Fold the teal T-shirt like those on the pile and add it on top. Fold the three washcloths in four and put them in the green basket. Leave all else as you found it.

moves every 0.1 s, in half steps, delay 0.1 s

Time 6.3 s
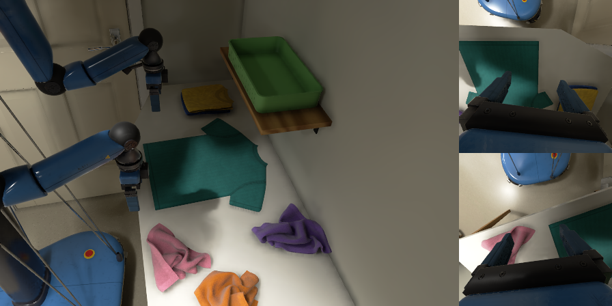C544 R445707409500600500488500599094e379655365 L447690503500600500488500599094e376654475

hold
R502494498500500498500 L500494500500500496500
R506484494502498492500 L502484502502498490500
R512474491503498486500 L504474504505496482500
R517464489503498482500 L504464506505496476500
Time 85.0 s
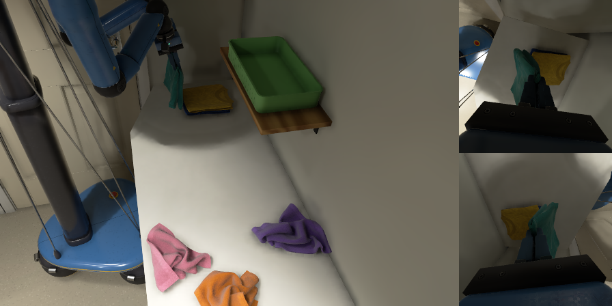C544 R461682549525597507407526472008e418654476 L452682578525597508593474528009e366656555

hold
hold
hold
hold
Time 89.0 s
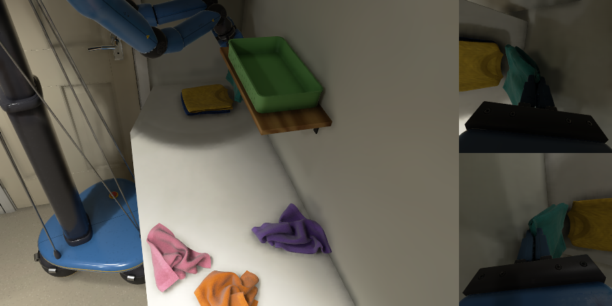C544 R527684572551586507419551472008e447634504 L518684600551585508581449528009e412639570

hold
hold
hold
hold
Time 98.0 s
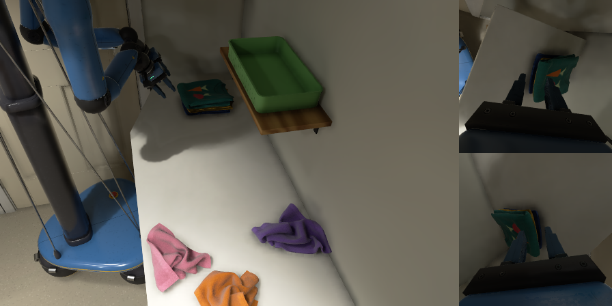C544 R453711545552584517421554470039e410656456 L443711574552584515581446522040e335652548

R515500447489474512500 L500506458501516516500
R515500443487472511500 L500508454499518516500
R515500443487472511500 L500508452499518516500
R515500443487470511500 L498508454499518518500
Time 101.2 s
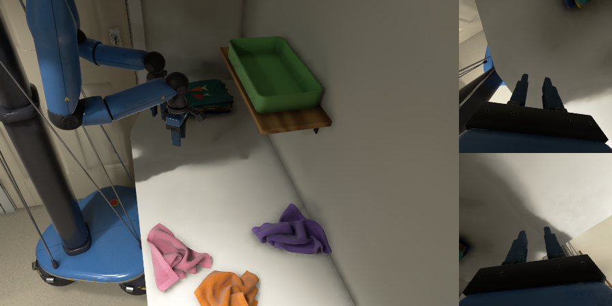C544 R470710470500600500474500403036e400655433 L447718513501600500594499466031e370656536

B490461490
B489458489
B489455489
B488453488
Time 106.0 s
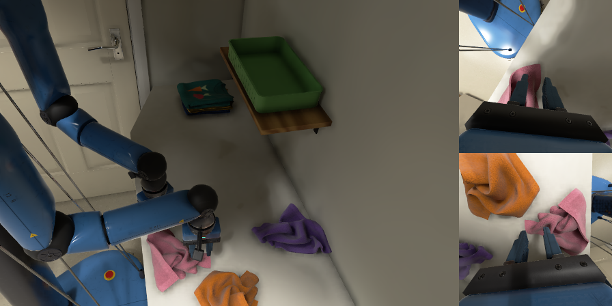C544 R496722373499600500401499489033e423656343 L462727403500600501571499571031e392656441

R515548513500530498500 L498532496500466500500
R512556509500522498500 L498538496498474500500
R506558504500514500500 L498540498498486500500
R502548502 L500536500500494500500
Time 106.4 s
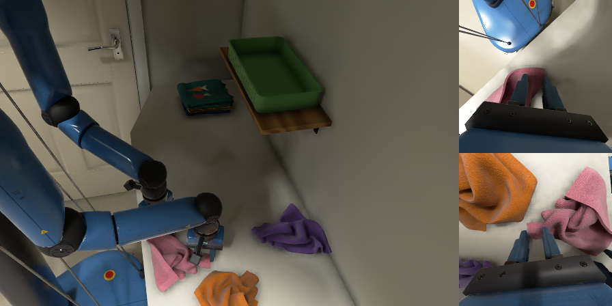C544 R499734375500600500400500507030e428655345 L461736402500600500556500583031e394656440

R500536502 L500526500
R498518500 L500512500
hold
L498500500500500500497
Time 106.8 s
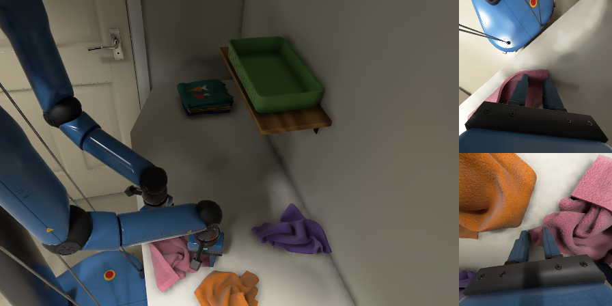C544 R499739375500600500400500507030e429655345 L461739402500600500555500584031e395656440

hold
hold
R500502500 L500498500500500500496
hold
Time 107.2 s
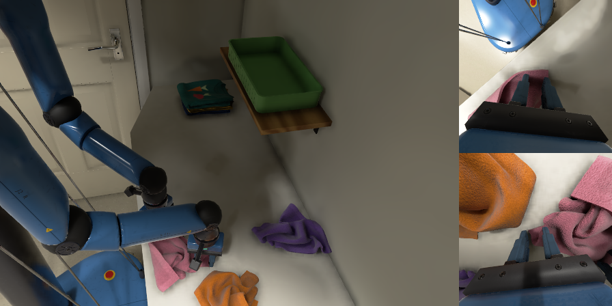C544 R499739375500600500400500507030e429655345 L461739402500600500555500584027e395656440

L500500500500500500503
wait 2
R500494500
R502486498502502500497
R504480494502508500500
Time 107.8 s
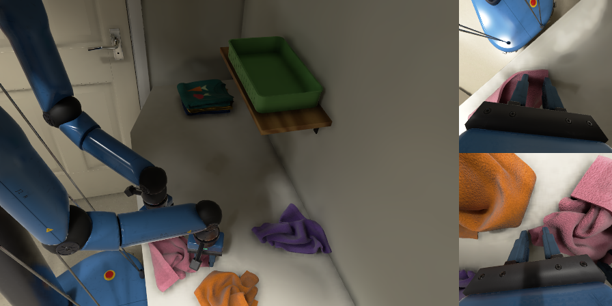C544 R499738375500600500400500508030e429655345 L461739402500600500555500584030e395656440

R508476492500512498494
R508478492500512500500
R506486492500512500500
R504492494
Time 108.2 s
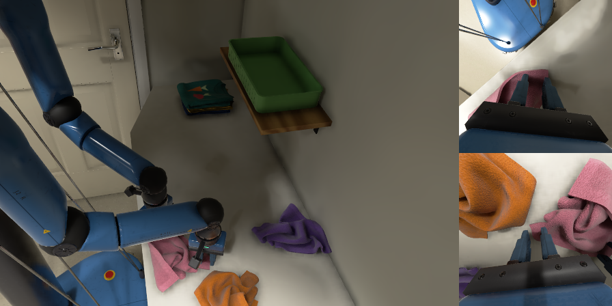C544 R500733373500600501401500517024e428655345 L461739402500600500555500584030e395656440

hold
hold
hold
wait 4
L500502500
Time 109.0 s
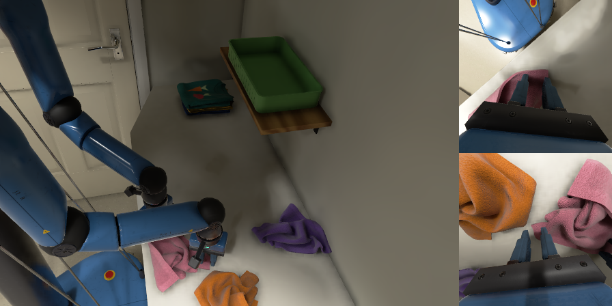C544 R501733373500600501402500518024e428655345 L461739402500600500555500584030e395656440

R500500500 L500504500
L500506500
L500506500
L500506500
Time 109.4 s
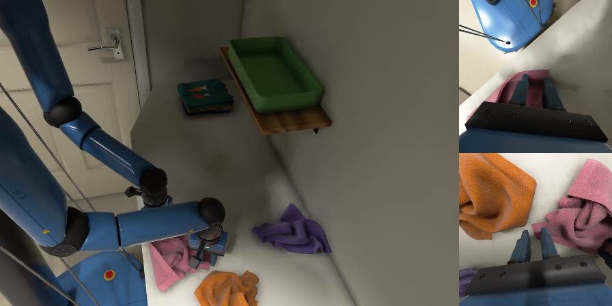C544 R501733373500600501402500518024e428655345 L461740402500600500555500584030e395656439

L500506500500500500490
L500504500500500500490
L500504500500500500490
hold
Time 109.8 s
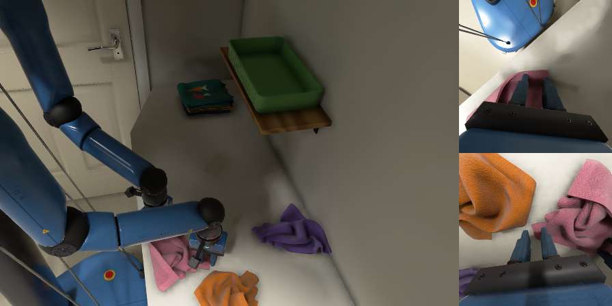C544 R500733373500600501402500518024e428655345 L461740402500600500555500584021e396656439

hold
hold
L500506500500500500496
hold
L498504502500500500493
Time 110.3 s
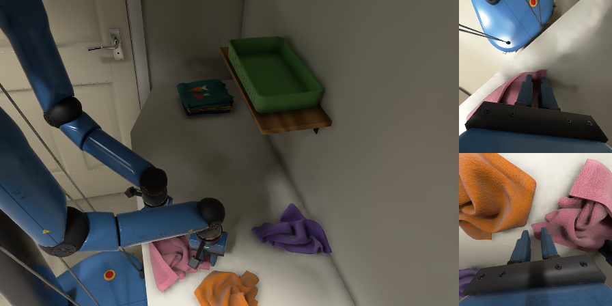C544 R500733373500600501402500518024e428655345 L461740402500600500555500584017e396656439

hold
L498504502500500500497
hold
L498506500
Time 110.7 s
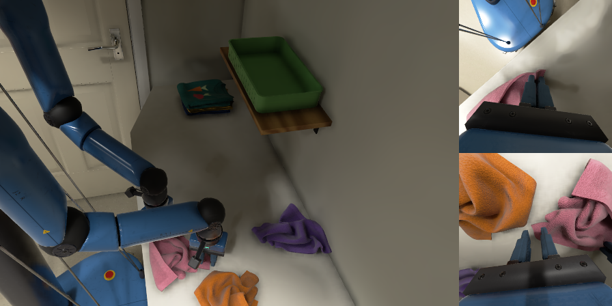C544 R501733373500600501402500518024e428655345 L461740402500600500555500584007e395656439

hold
L498504502
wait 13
L498506500
hold
L498504502
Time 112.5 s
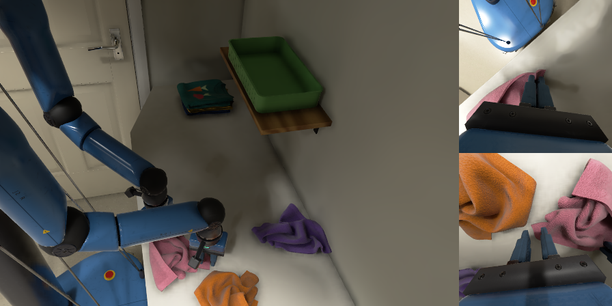C544 R501733373500600501402500518024e428655345 L461740402500600500555500584007e395656439

hold
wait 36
R498506502500500500503
R496512502498498500504
R494518502
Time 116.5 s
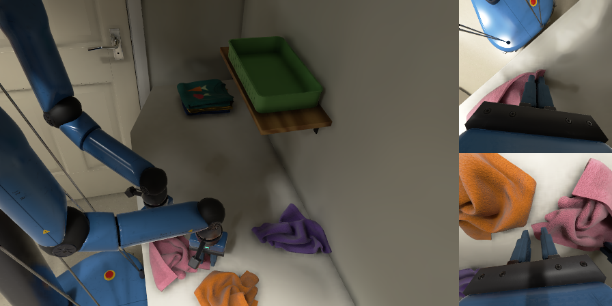C544 R500734373500600500402500518026e428655345 L461740402500600500555500584007e395656439

R494520502
R496518502
R498514500
R500508500
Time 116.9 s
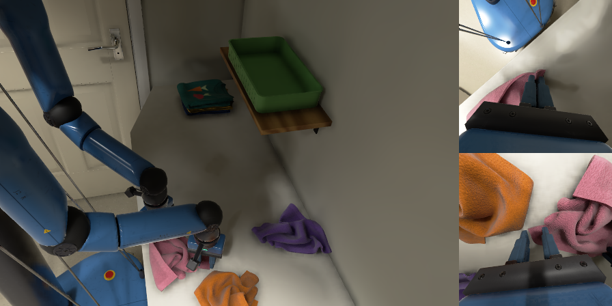C544 R499738374500600500401500517028e428655345 L461740402500600500555500584007e395656439

hold
hold
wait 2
R500504500
R500506500
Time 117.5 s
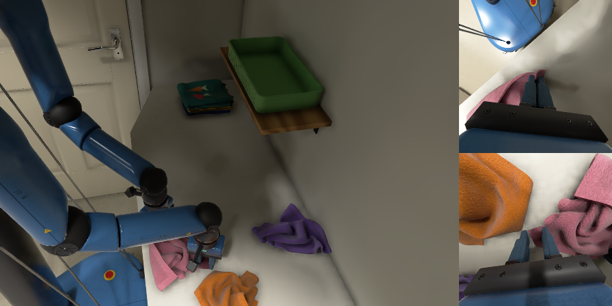C544 R499739374500600500401500517028e429655345 L461740402500600500555500584007e395656439

R500506500
R500506500
R500508500
R500506500500498500495
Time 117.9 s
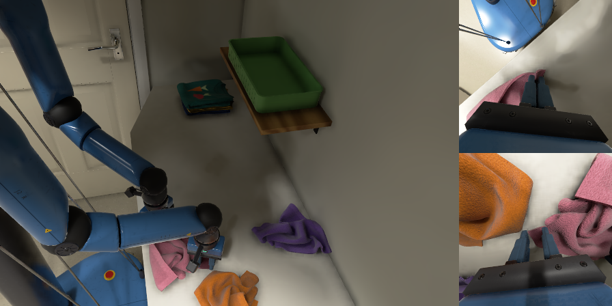C544 R499740374500600500401500517028e429655345 L461740402500600500555500584007e395656439

hold
R500506500500500500500
hold
hold
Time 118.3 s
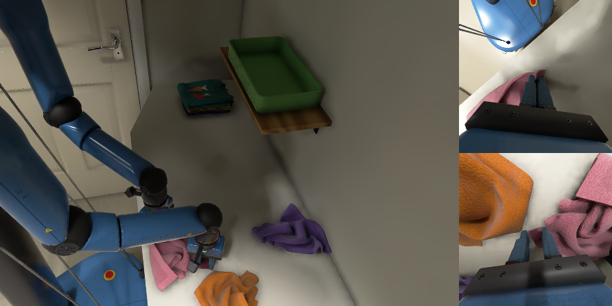C544 R499740374500600500401500516023e429655345 L461740402500600500555500584007e395656439

hold
R502506500500500500494
hold
hold
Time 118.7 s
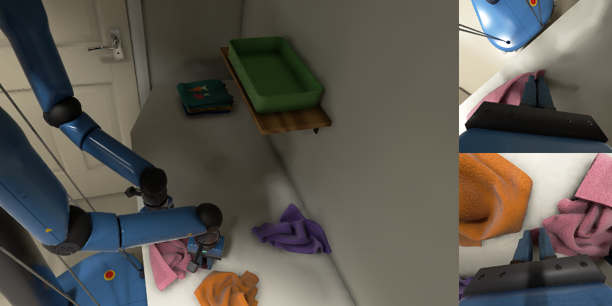C544 R499740374499600500401499516017e430655345 L461740402501600500555500584007e395656439

hold
R502506500500500498493
hold
hold
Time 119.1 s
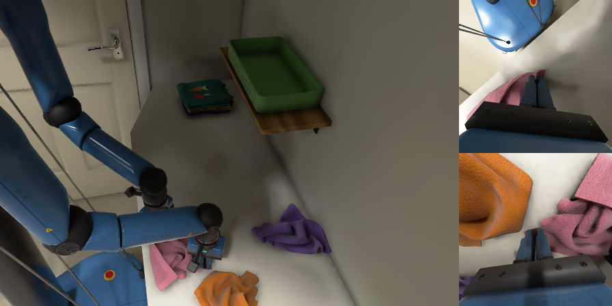C544 R499740374499600500401500516011e430655345 L461740402501600500555500584007e395656439

hold
R500506498500500500497
hold
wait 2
R502506498500500498495
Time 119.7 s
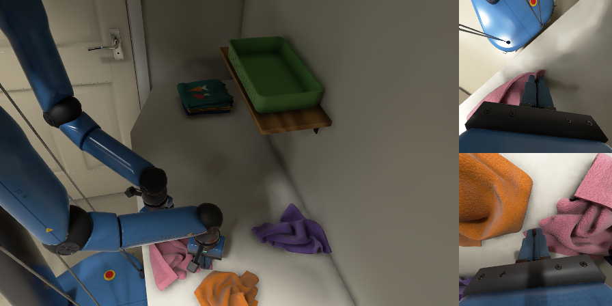C544 R499740374499600500401499516006e430655345 L461740402501600500555500584007e395656439

hold
hold
hold
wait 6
R500490500500500500510
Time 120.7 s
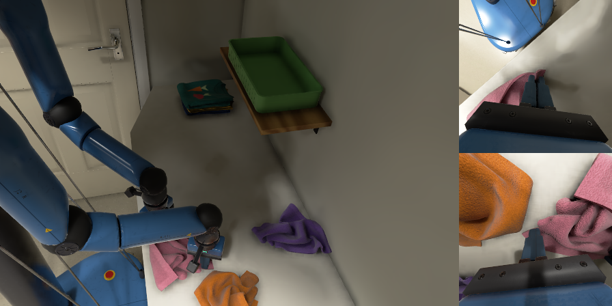C544 R499740374500600500401500516000e429655345 L461740402501600500555500584007e395656439

R502470498500500500517
R502450494504498498500
R500436490510494498532
R499432484516488499500
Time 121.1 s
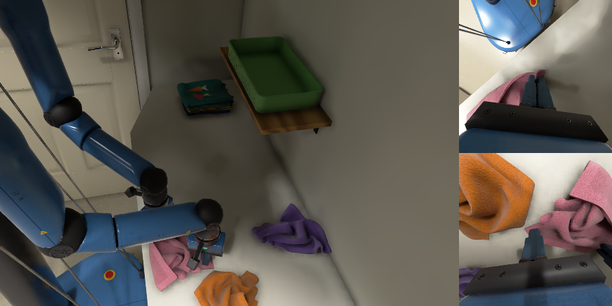C544 R499729372500600504401500514010e425656343 L461740402500600500555500584007e395656439

R501434480518486499530
R501446482516488499500
R501462488512490499500
R502482494508494498500
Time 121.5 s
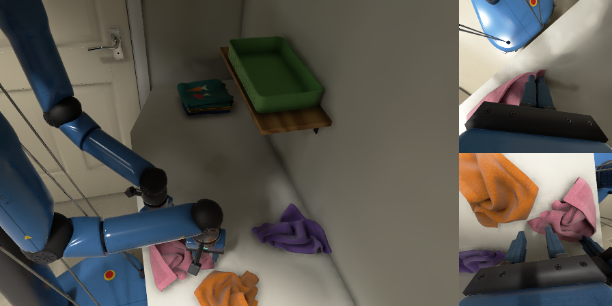C544 R499717369501599516400500505040e421656341 L461740402500600500555500584007e395656439

R500496500
hold
R500500500
L500500500
hold
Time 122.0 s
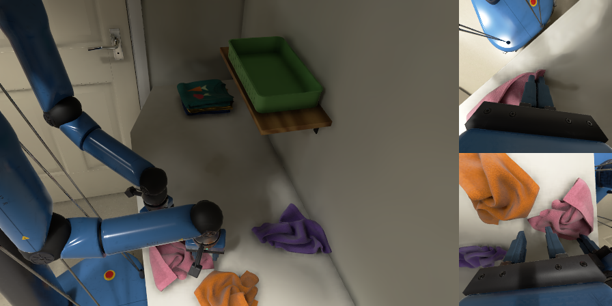C544 R499717369501598517400500504040e421656341 L461740402500600500555500584007e395656439

hold
hold
L500500500
hold
hold
hold
L500500500500500500497
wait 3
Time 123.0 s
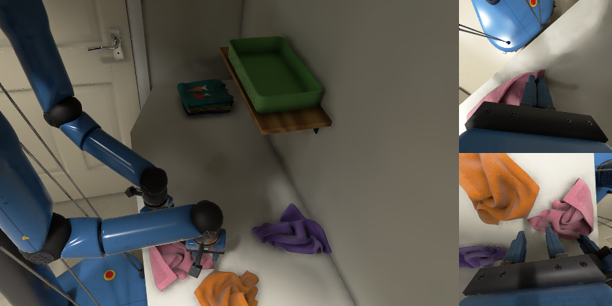C544 R499717369501598517400500504040e421656341 L461740402500600500555500584004e395656439

hold
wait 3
R500496500504498500500 L500490502502502498500
R500492502508498500504 L500474506504506496500
R500488502512496501500 L502454510506510494500
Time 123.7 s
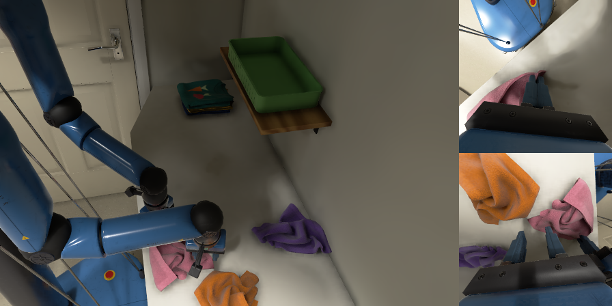C544 R499716369501598519400500503040e421656341 L461738403501600501556499583004e394656440

R500484500516492501506 L506438510508512494500
R498482500518492501500 L506432510510514492500
R498482500520494501508 L506430510510514492500
R500484500520492499500 L505430512510514492500
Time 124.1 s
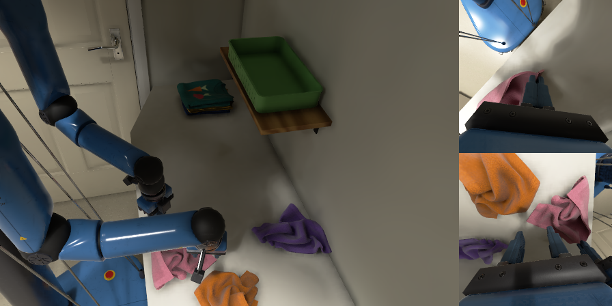C544 R499713369499595531400499498049e420656340 L462725405507600507563490577004e390656442

R500486502518492499500 L507432514510514492500
R498486504516494501500 L509434518510514492500
R498488502516494503503 L511434523510516490500
R498490502516494503500 L513436527508516490500
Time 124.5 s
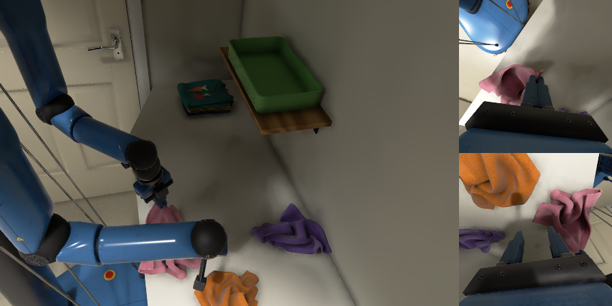C544 R499710369497590544400500493052e421656340 L464709409514598513570481568004e388656444

R496490504516494503500 L515438529508516490500
R496490504516494503500 L517436531509516488500
R498490504516494501500 L517436531509516488500
R498490504514492501500 L515438531508516490500
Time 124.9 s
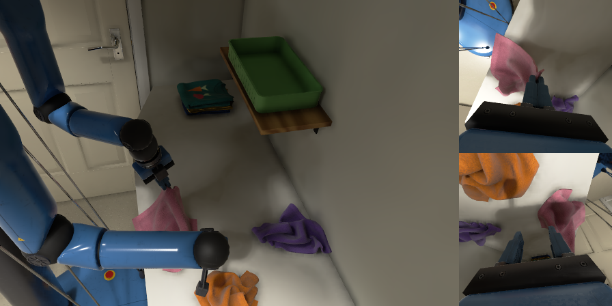C544 R498708370493583555401499488052e423656340 L468695415524596516576471558004e386656445

R496490504514494503504 L515438531508516490500
R496490506516494503500 L517438531509516488500
R496492508516494503505 L515438531509516488500
R494490508514494503500 L515438531507516488500
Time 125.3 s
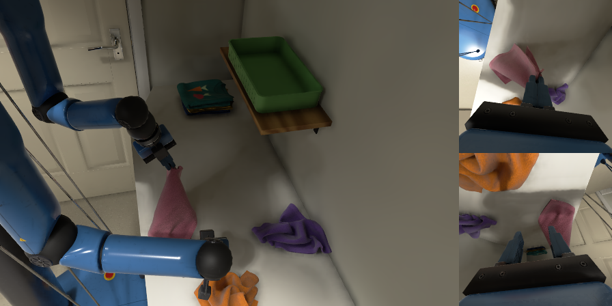C544 R497705371488575565402499483057e425656339 L471679423535592519580461544004e385656445

R494488510514492501500 L515438531506516490500
R493490512514494503500 L514438535506516490500
R493490514512494503500 L514440535505516488500
R491490514512494503500 L514440535505516488500
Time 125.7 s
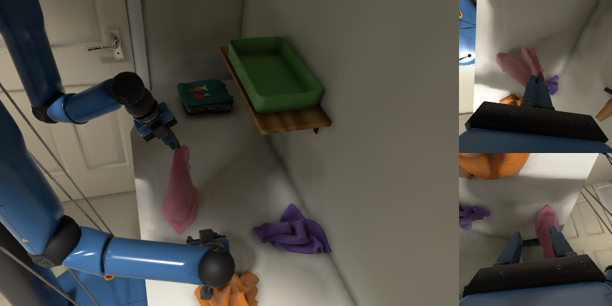C544 R496703373484569571402500478057e426656339 L474667429543589517582454534004e385656445

R491490514512494505503 L514442533505516488500
R493492512510494502500 L511452527504512490500
R496494508508496500500 L507466518504508492500
R498496504 L506482510
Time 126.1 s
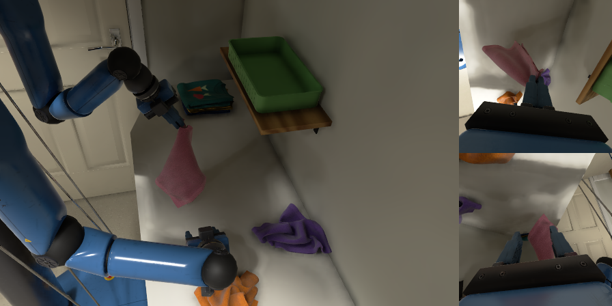C544 R494702376480563575404500474059e427655339 L477656436551585515581447524004e387656444

hold
hold
hold
L498500500500502500500
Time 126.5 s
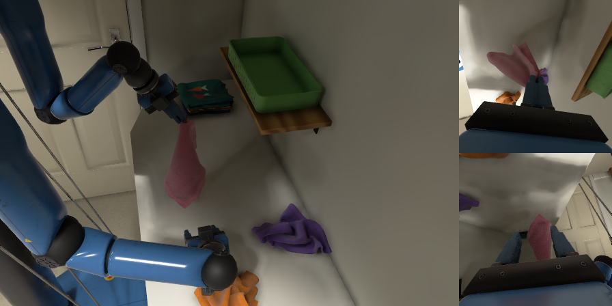C544 R494701376479562576404500474060e427655339 L477654437552584515581446523004e387656444

hold
L500498500
hold
hold
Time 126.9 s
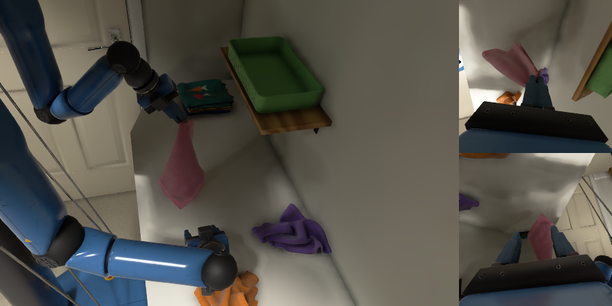C544 R494701377479562576404500474060e427655339 L477654437552584515581446522004e387656444

hold
hold
hold
hold
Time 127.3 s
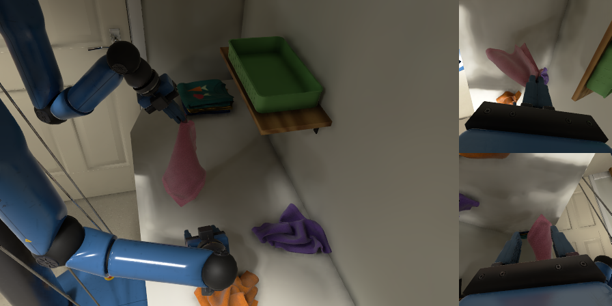C544 R494701376479562576404500474060e427655339 L477654437552584515581446522004e387656444

hold
hold
hold
hold
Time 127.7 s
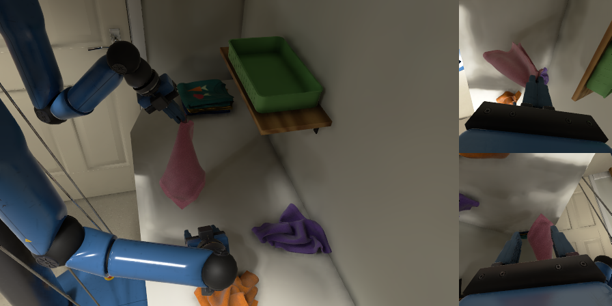C544 R494701376479562576404500474060e427655339 L477654437552584515581446522004e387656444

hold
hold
hold
hold
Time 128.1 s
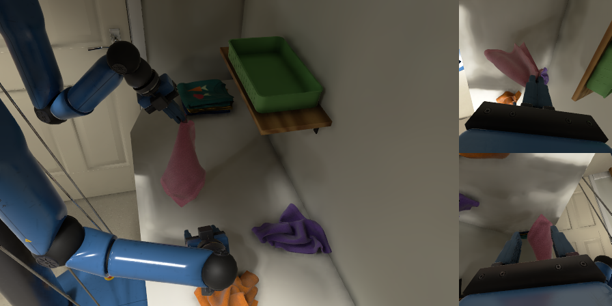C544 R494701376479562576404500474060e427655339 L477654437552584515581446522004e387656444

hold
hold
hold
hold
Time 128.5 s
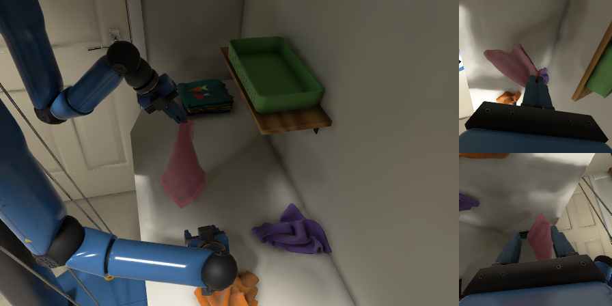C544 R494701376479562576404500474060e427655339 L477654437552584515581446522004e387656444

hold
hold
hold
hold
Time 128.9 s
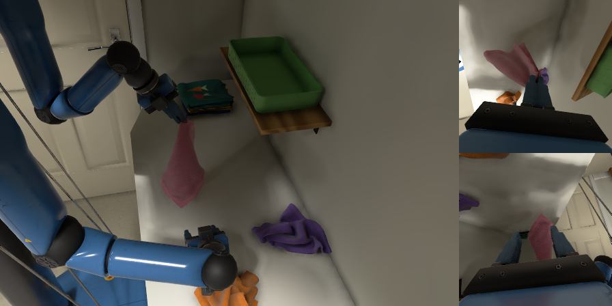C544 R494701376479562576404500474060e427655339 L477654437552584515581446522004e387656444

hold
hold
hold
hold
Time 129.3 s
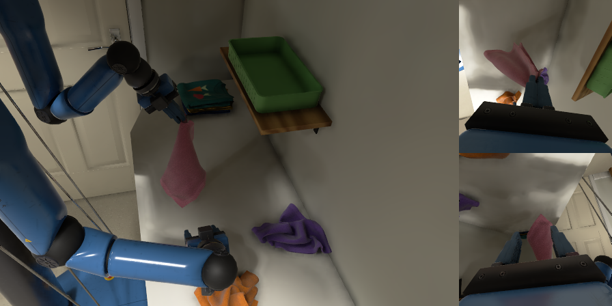C544 R494701376479562576404500474060e427655339 L477654437552584515581446522004e387656444

hold
hold
hold
hold
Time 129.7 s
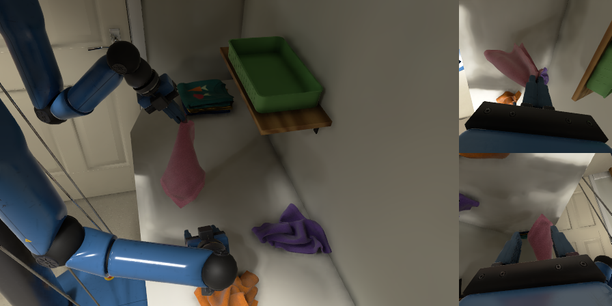C544 R494701376479562576404500474060e427655339 L477654437552584515581446522004e387656444

hold
hold
hold
hold
hold
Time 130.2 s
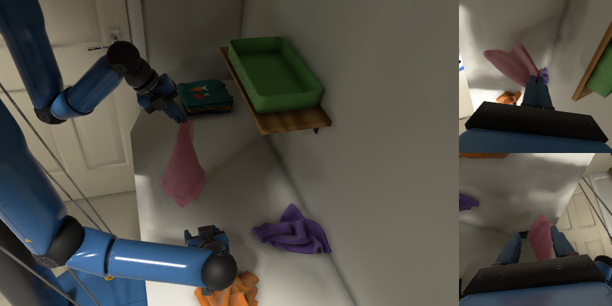C544 R494701376479562576404500474060e427655339 L477654437552584515581446522004e387656444

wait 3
R498500506502502500500 L502500504506502500500
R493500514502506500500 L504500508510502502500
R489498522502510500500 L507500512516504507500
R485498525504512500500 L509500516522506509500
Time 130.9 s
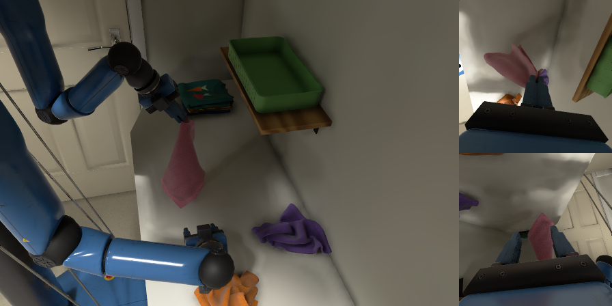C544 R493701379483561577402500478060e424656340 L478654438550584520583446517004e389656443

R485498527504512500500 L509500518524506507500
R485498527504512500500 L509500518522506507500
R487498527504512500500 L509500518522508509500
R487498527504514500500 L509500518524508509500
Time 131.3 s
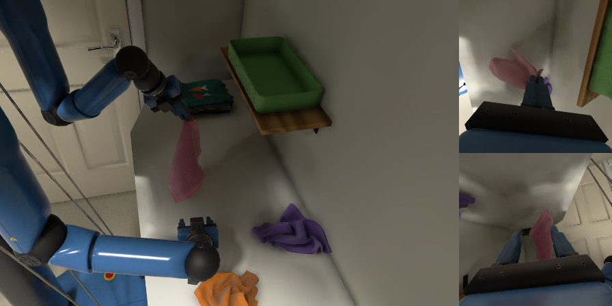C544 R490701385490559580401501487060e417656340 L480655443546583532587450504004e393656442

R485500527504514500500 L509500518524506507500
R485498527504512498500 L509500518522506507500
R485498527504512500500 L511498519522506507500
R485498527504514500500 L511498519524506507500
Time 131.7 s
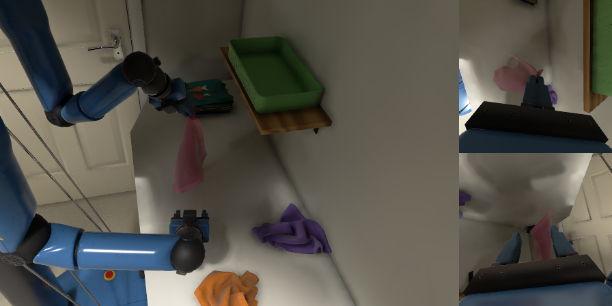C544 R487701392498557582400501497060e409656340 L483655447543579544589456492004e396656441

R487498527504514500500 L509498518524508509500
R487498527504512500497 L509500518522508509500
R487500527504512498500 L509500516522506507500
R487500525504514498500 L511498517524506507500
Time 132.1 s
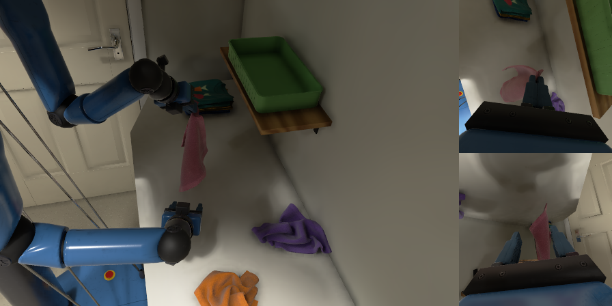C544 R484701398507554584400501507057e402655338 L485655451541573555591464480004e398655440

R485498525504514500500 L511498519524506509500
R485498527504512500500 L511498519522506509500
R485498527504512500500 L511498517522506507500
R485498525504514500500 L509498516522508507500
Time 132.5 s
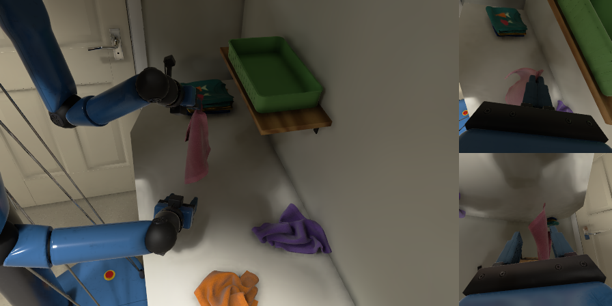C544 R480700404515552584401501517057e396653335 L488654455539565565592474470004e399655440

R487498525504514498500 L509496516522508507500
R487498525504512498500 L511496519524506509500
R485498525504512500500 L511498517524506509500
R485500525504514500500 L511498517522506507500
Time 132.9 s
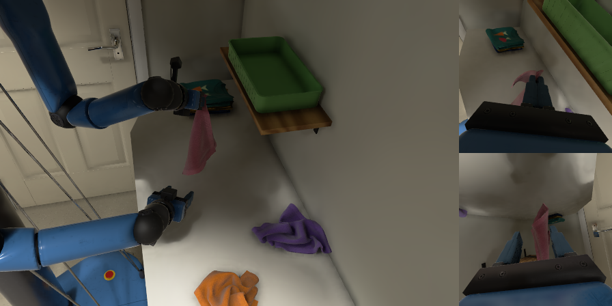C544 R477700410524549584404500527057e392652329 L490654459539556574592486462004e399655440

R487498527504514500500 L511498517522506507500
R487498525504512500500 L509498516522506509500
R489498520502510500500 L507498512518506507500
R491500514502508500500 L506498508514504505500
